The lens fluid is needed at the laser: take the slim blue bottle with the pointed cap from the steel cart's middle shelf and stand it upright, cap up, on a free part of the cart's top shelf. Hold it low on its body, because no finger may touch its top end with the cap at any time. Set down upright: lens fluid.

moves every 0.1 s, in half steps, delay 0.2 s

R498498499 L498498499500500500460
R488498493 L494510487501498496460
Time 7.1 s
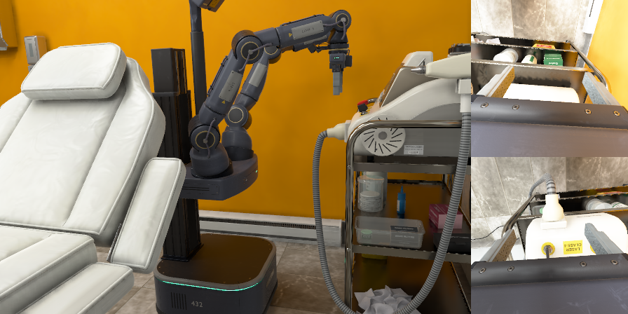C512 R588521597500600500531500595110e511479590 L617518722500600500531500595110e541478722

R473500481 L489526470503496489460
R460498470 L481544451507494483500
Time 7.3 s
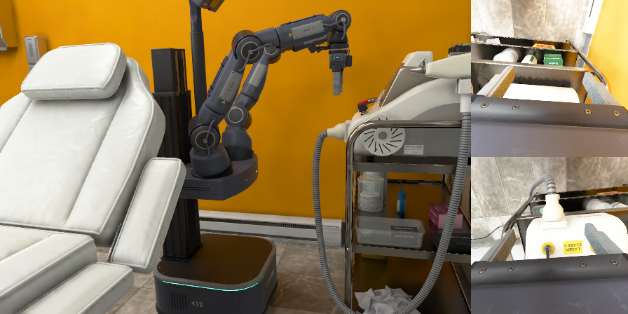C512 R588521597500600500531500595110e511479590 L617518722500600500530500595110e541478722

R452498464 L477560438510492478460
R449498463 L475572430513490473463
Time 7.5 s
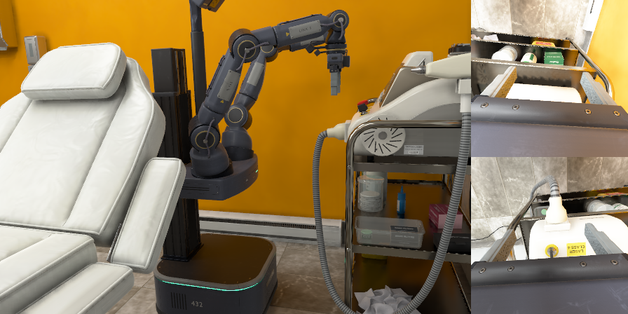C512 R584521595500600500531500595110e509478589 L616522718505600502529497596096e537476723

R447500462 L474574428512488471500
R449500461 L476576428510488470500
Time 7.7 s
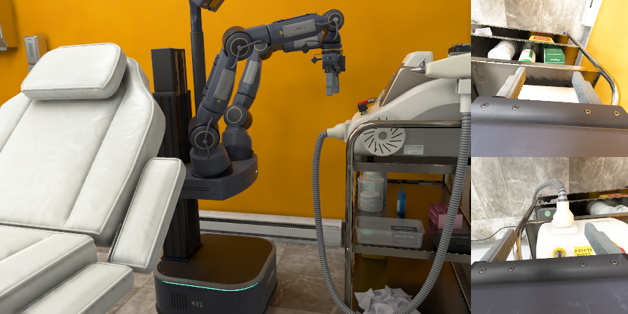C512 R579521591500600500531500595110e504476586 L614529711513599506525491596067e531474723

R449498463 L478576427508490470500
R449498463 L482576426506492473500
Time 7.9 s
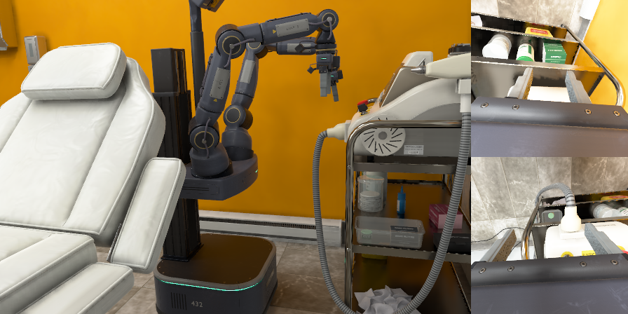C512 R574521587500600500531500595110e498474584 L611537704523597512519484597052e526472724

R450498465 L486574425505494475500
R450498465 L488576424504494478500
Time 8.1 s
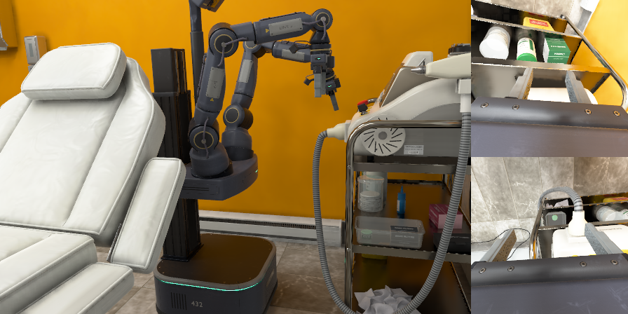C512 R569521583500600500531500595110e492473583 L609545696533593516514479597052e523471724

R449498463 L488578424502494480500
R454500466 L489580428501494483500
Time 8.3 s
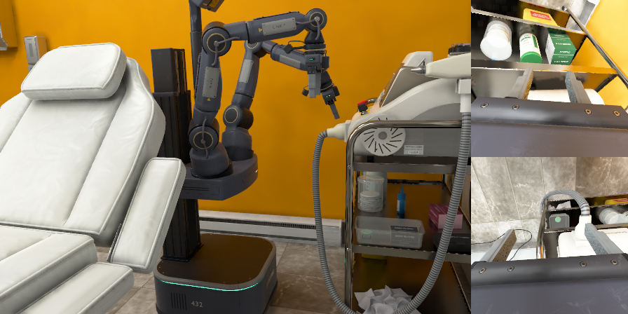C512 R564521579500600500531500595110e487472581 L608553688540590518510476596052e525471721

R460500472 L489580430499496484500
R472498483 L494582431497496484500
